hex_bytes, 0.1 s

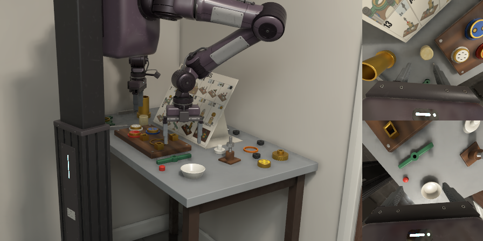R 13 521 1502, 0 100 0, 100 0 10, 104. L -184 537 2008, 0 100 0, -21 0 -98, 58. Base. Camera 630, 0 29 96, 100 -2 0

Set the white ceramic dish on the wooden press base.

73D87585F8008008000E8800800800800800800799800800800
